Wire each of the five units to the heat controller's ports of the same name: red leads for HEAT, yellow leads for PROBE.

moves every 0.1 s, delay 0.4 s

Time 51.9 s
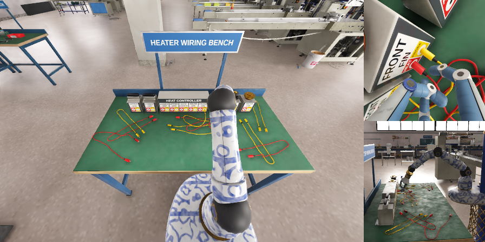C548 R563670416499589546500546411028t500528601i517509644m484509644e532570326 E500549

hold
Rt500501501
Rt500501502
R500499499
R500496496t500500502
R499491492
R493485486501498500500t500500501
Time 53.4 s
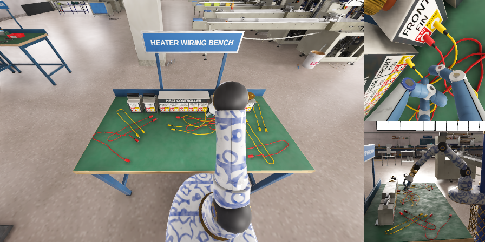C548 R546661406487584553521554419026t500528602i515509647m485509646e535556315 E500549

R453505496508473507500
R457507499506477506500
R461510502504482505500
R469512505502488504500
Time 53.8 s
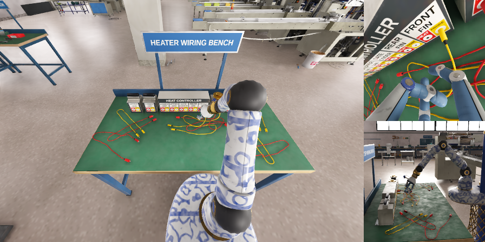C548 R525661403460575553546566441026t500528602i515509647m485509646e543556314 E500549

R478513508502493503500
R485511507
R491508506
R496504503
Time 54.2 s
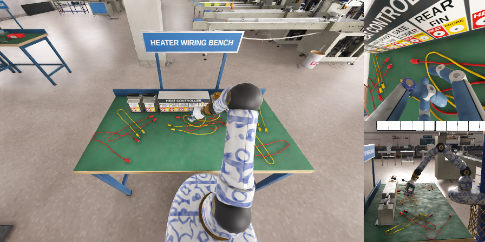C548 R509665403442569544555573458026t500528602i515509647m485509646e544562320 E500549

R499501501
hold
hold
R497500501500499500500
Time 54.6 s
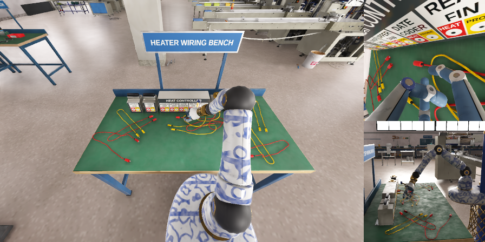C548 R504668406440567544555574461026t500528602i515509647m485509646e543566323 E500549

R494501503
R489503506500498501500
R485506508500497501500
R484509509500497500500
R486512508500498500500
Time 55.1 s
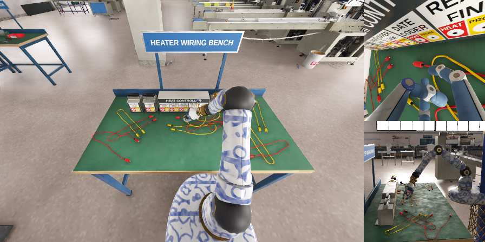C548 R503668406440567543555574461026t500528602i515509647m485509646e543567324 E500549

R492512505500499500500
R497512502
R499509500
R499506500
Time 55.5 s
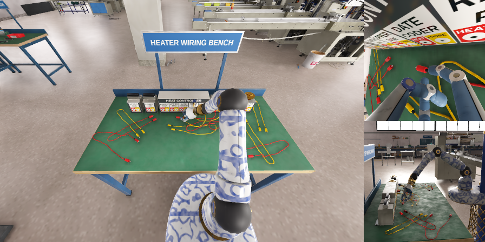C548 R497672410438567541556574463026t500528602i515509647m485509646e540572328 E500549

R499503497
R499503494500499500500m499502501
R498502490499496498500m497504502
R498501487497493496500m495506503
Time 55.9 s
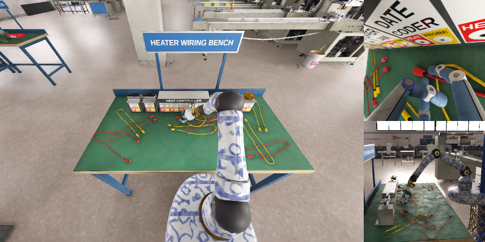C548 R496676410438567540556574463025t500528602i515508646m486507646e540574330 E500549

R497501487496489493500m493509504
R497501488495486492500m492511504
R498501489495484490500m491512504
R498502489495484489500m490514504
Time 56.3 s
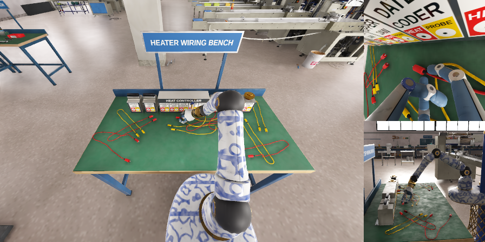C548 R495676407437569536560572466024t500528602i515506646m487506646e539573329 E500549

R498502488496484489500i500503501m490514504
R498502488497484489500i500503501m490514504
R498503488497485490500i500504501m491513504
R497503488498487491500i500504501m491512504
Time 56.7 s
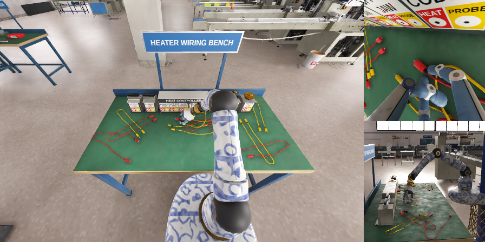C548 R494676402441578520574562476025t500528602i515508646m486508646e532573329 E500549

R498504489498490493500m491509504
R498504491499494495500i500504500m490507504
R499504494499497498500i500503500m489503504
hold
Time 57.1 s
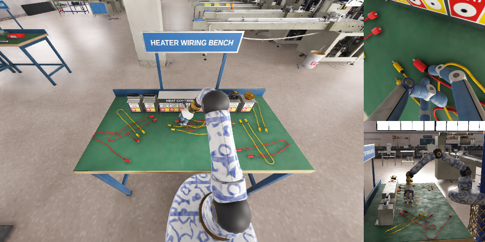C548 R494676397450586506586551491026t500528602i515509647m487511646e526573328 E500549

hold
hold
R500504499
R499505500499498499500
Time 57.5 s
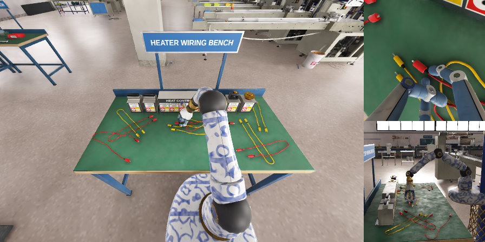C548 R493676395453588503588547496027t500528602i515510646m485510646e524573328 E500549

R499507501499497499500
R498508501500497500500
R498510501500498500500i501499501m503501500
R498511500i503499502m505503500
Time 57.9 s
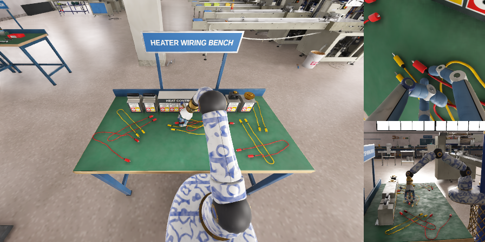C548 R493676395453588502588547496027t500528602i515509646m484509646e524573328 E500549

Ri504500503m508506501
Ri505503504m507508502
Ri506508504m504510502
Ri508513505m498514504
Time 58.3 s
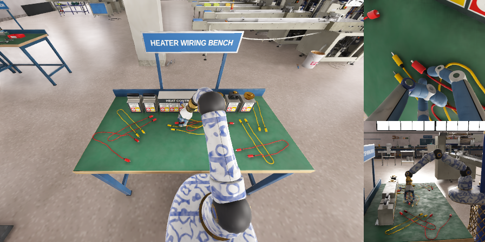C548 R493677396453589500588547499022t500528602i512505644m485504645e524575329 E500549

hold
Rt500499497i491498498m511495494
Ri487495492m512493492
hold
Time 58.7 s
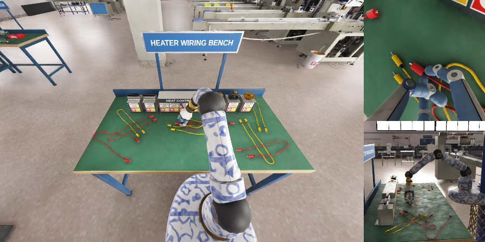C548 R493677396453588500588547499018t500528602i512504644m491504644e524575329 E500549

Ri490501496m509498495
Rt500500501m509501497
Ri491504498
Rt500501502m508502497
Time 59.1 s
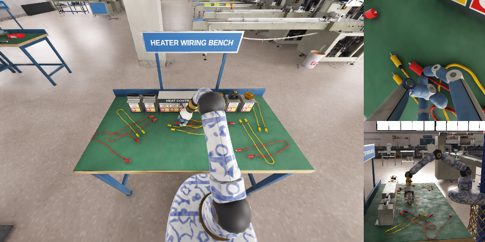C548 R493678396453588500588547499014t500527599i510499642m493500641e524575329 E500549

Rt500501502
hold
Rt500500498i492503498
hold
hold
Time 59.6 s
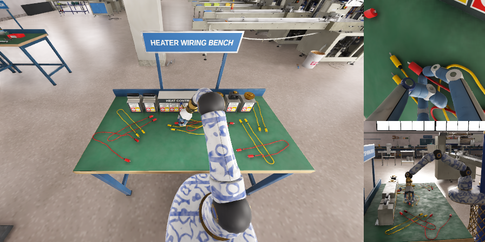C548 R493678396453588500588547499014t500528601i510499642m493500641e524575329 E500549

hold
R499496499
R500488499499501500500
R506477500500507500500t500500501i491501496m509499495
R514470501500515500500t500500502i490498495m510496494
R525473502500525500500i489497494m511495493
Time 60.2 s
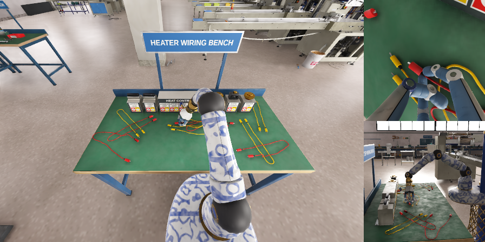C548 R493677396453588500588547499014t500528599i510501642m493501642e524575329 E500549

R533481503500534500500i489496494
R537488504500540500500t500500498i488497493
R536493503501542500500t500499497m511496492
R534498503501542500500
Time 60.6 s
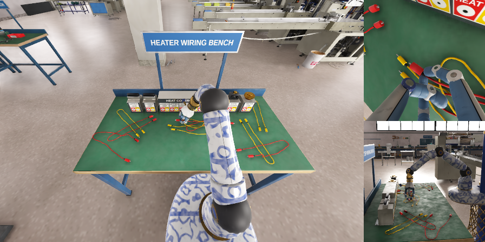C548 R498667396454588509586547481014t500528601i510501643m493501642e525566323 E500549

R534500504500542500500
R535501506500542500500
R534503508500541499500
R531506512501537499500
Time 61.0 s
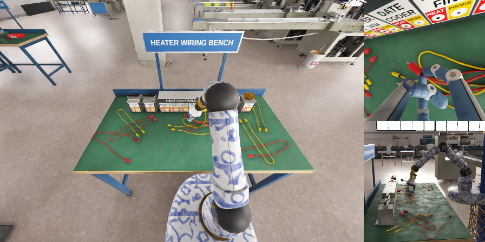C548 R513664398467588534561547436014t500527599i510498641m493499641e526557315 E500549

R527508516501532499500
R519511519500524499500
R510514520500516499500
R504513517500508499500
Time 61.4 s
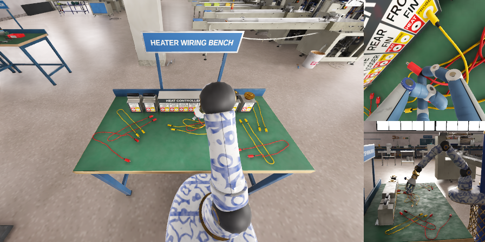C548 R528666402490588546516547413014t500527598i510498641m493499641e520557313 E500549

R502510512
R500505506
hold
hold
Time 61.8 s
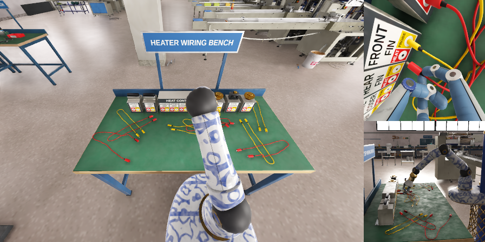C548 R535671409502588547493547412014t500527598i510498641m493499641e512565319 E500549

hold
R500498501
R500497502498500500500
R499497505497499500500
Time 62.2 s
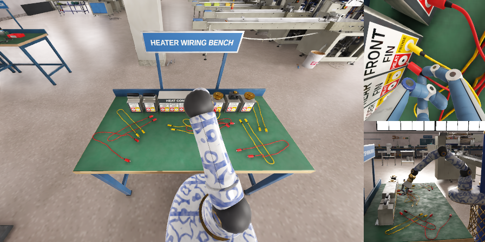C548 R535672411503588547493547412014t500527598i510498641m493499641e512567320 E500549

R499499507496499500500
R500499507
R500500505
R501499504
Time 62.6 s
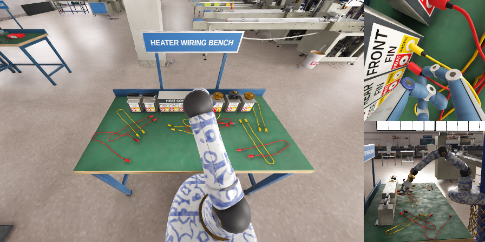C548 R534671412502589545494545411014t500527599i510498641m493499641e511569321 E500549

hold
R500500502
hold
hold
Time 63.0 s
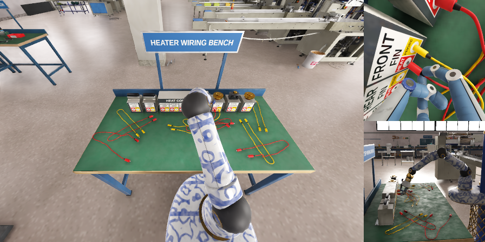C548 R534671414502590543494543410014t500527598i510499641m492499641e510571323 E500549

R500500502
hold
R500500504501499500500
R500499506502497500500
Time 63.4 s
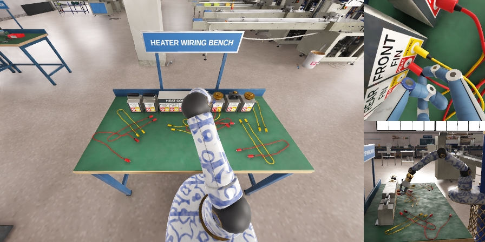C548 R534671414502590543494543410013t500527598i510499641m492500641e510571323 E500549

R501499508502496500500
R501498509502497500500
R500498510501498500500
R500498511
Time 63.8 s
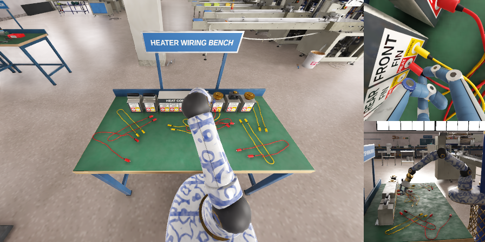C548 R534671415501590544496544410013t500527598i509501642m492501641e511571323 E500549

R500499510501499500500t500500501
R500499510t500501502i488492493m511492492
R500500510i488491492
R500500510t500501502i488491493m511491492
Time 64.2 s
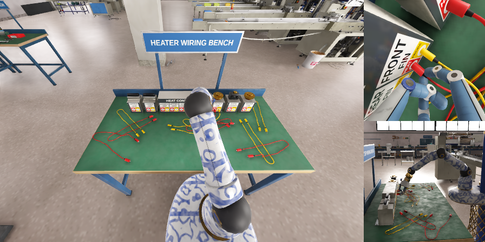C548 R534671418500590544499544410015t500527598i510505642m492504642e512572324 E500549

hold
hold
hold
R500502505
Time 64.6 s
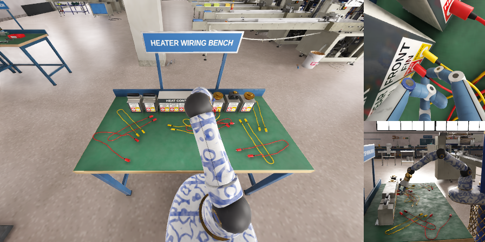C548 R534670419500589545499545411018t500528601i510508643m493507642e512573325 E500549

R500502501
R500503498
R499503495
R499503494
R499502495i488496494m511496493
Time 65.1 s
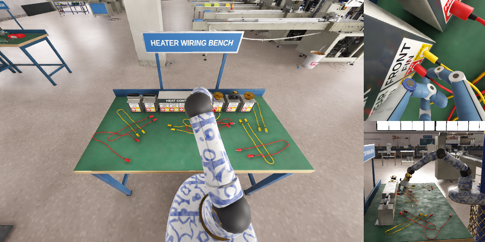C548 R534670418500589545499545411017t500528601i510506643m492505642e512572325 E500549

R500501496t500500501i488499494
R500500498
Rt500499498i488500494
Rm511498493
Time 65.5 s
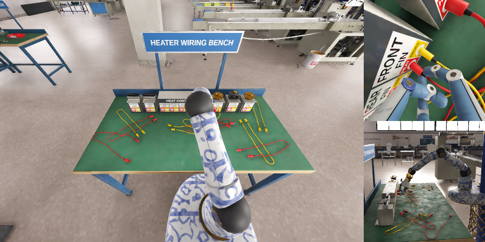C548 R534671416500589546499546411015t500528601i510499642m493498640e513570323 E500549

Ri505503500m493504502
Ri506504500m494504500
hold
Ri506505500m493505501
Rt500500501i504506503m495506504
Ri501505504m499505504
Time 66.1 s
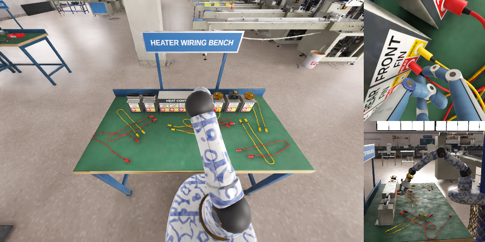C548 R534672415500589546499546411016t500527599i511499641m491498640e513570323 E500549

Rt500501502i497503503m503503503
Ri498503502m502502502
Rt500500498i499503502m501502502
Ri501502502
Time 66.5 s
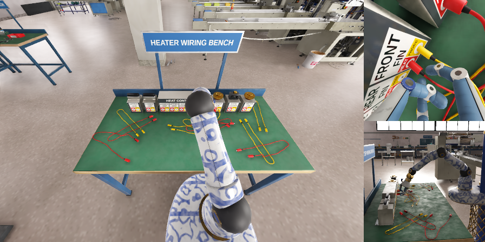C548 R534671415500589546499546411025t500527600i516504642m483504642e513570323 E500549

hold
hold
R500496497m500500501
R500492493t500500501
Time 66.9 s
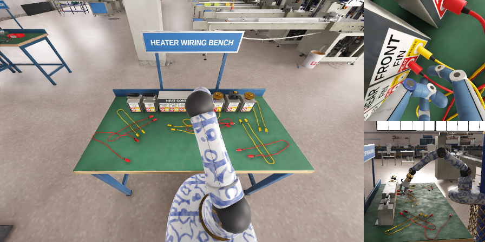C548 R534671415500589546499546411025t500528599i515508646m485508646e513570323 E500549

R500486488t500500502e495488489
R500482485
R500482484t500501502
R501484486t500501502
R500488490
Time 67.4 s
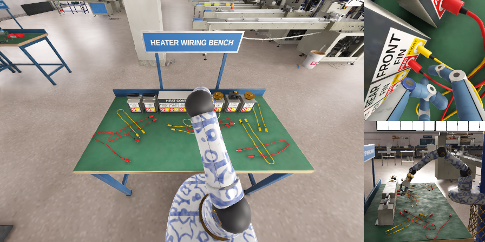C548 R534669413500589546499546411025t500528599i515508646m485508647e512567320 E500549

R500492493t500500501
hold
R500499499
hold
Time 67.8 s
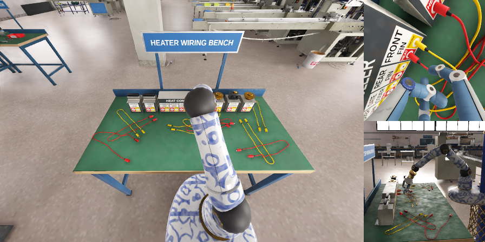C548 R534662407500589546500546411026t500528602i515508646m485508647e511561315 E500549

hold
hold
B500503500
B500510500
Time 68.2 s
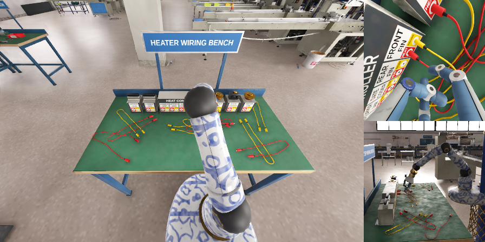C548 R534661406500589546499546411026t500528603i515508646m485508647e511560314 E500549

B500517500
B500524500
B500530500
B500537500
B500542500
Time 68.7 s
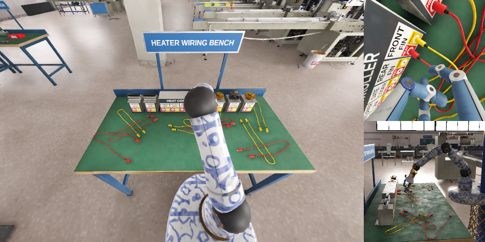C548 R534661406500589546499546411026t500528603i515508646m485508647e511560314 E500549

B500546499
B500549499
B499552499
B499554500
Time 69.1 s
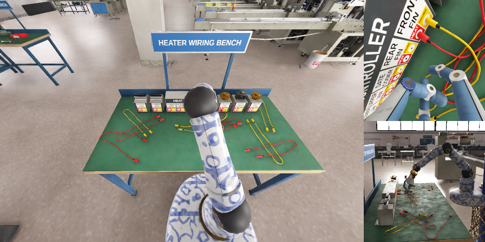C548 R534661406500589546500546411026t500528602i515508646m485508647e511560314 E500549

B500555500
B500555500
B500554500
B500552500
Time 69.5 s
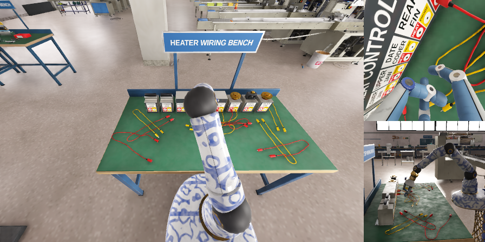C548 R534661406500589546500546411025t500528603i515508646m485508647e511560314 E500549

B500549499
B500545499
B499540500
B499534500
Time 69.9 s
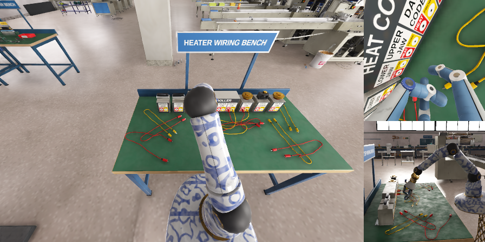C548 R534661406500589546500546411026t500528602i515508646m485508647e512560314 E500549

B500528500
B500522500
B500516500
B500508500
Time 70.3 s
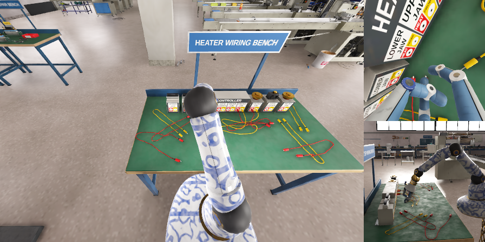C548 R534661406500589546500546411025t500528603i515508646m485508647e512560314 E500549

hold
hold
hold
hold
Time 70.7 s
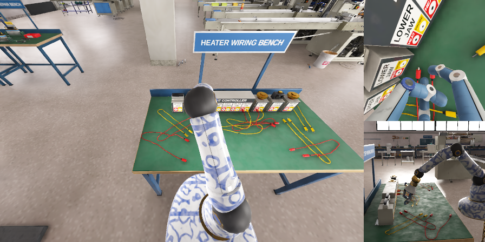C548 R535661406500589546500546411026t500528602i515508646m485508647e512560314 E500549

hold
R500500499
R498500494
R495500488500498500500
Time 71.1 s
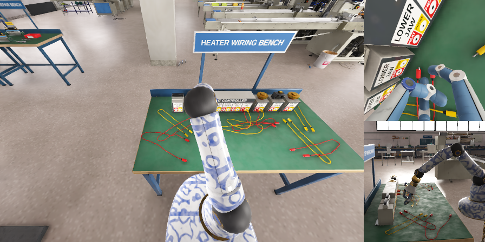C548 R534661406500589546500546411026t500528603i515508646m485508647e511560314 E500549

R494499485500491500500
R495500484500482500500
R497501486500470500500
R497501489499461500500
R498500492499457501500
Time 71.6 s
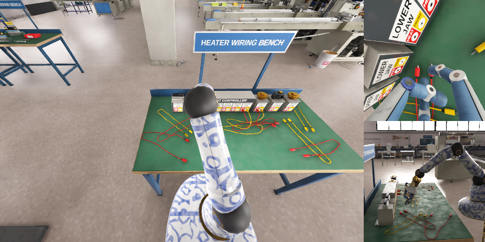C548 R533661403499589546502546411026t500528603i515508646m485508647e513557311 E500549

R498500492499455501500
R498500493500455501500
R498500494499455501500
R498500495499455501500
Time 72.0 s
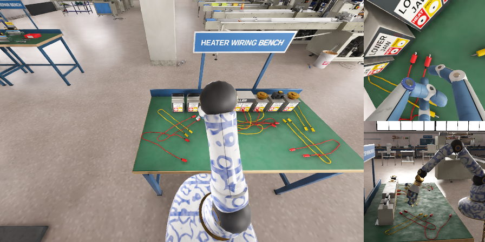C548 R530661398480589541541545421026t500528602i515508646m485508647e527554312 E500549

R497500495499455501500
R497500495499455501500
R496501496499456500500
R496501497500456500500
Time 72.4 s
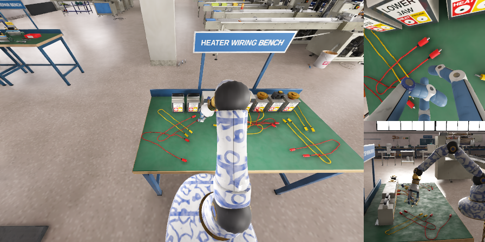C548 R529661394459589520580545460025t500528603i515508646m485508647e536560318 E500549

R495500497500456501500
R494500497499456501500
R494500497499456500500
R493500498499456500500
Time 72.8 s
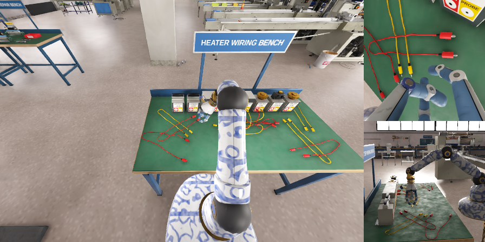C548 R527661392455589491588545516026t500528602i515508646m485508647e539570327 E500549

R492500498499456500500
R491500499499456500500
R490500500499455500500
R491500501499455500500
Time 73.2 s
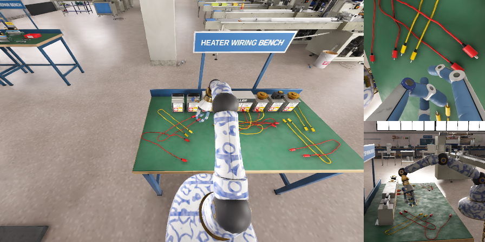C548 R526661390469589467560546565025t500528603i515508646m485508647e536583334 E500549

R492500502499456500500
R493499503499456500500
R493499504499456500500
R493499505500456500500
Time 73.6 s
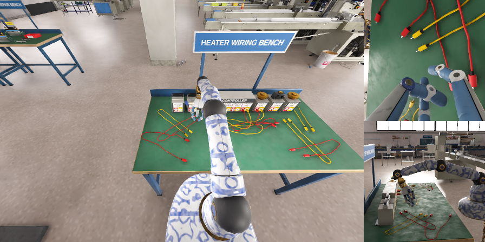C548 R523661389495589454509546588026t500528602i515508646m485508647e528594338 E500549

R494500504500455499500e473474485
R495500504500455499500
R496500505499456500500
R497500505499456500500
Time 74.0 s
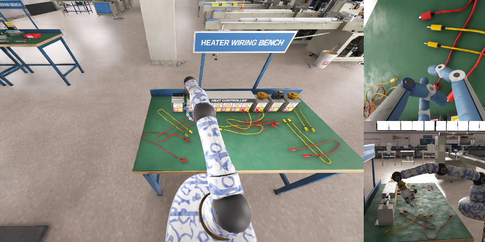C548 R521661391523589460455546576026t500528603i515508646m485508647e519593336 E500549

R497502505500456500500
R497503505500456500500
R499505505500457500500
R500506505500461500500
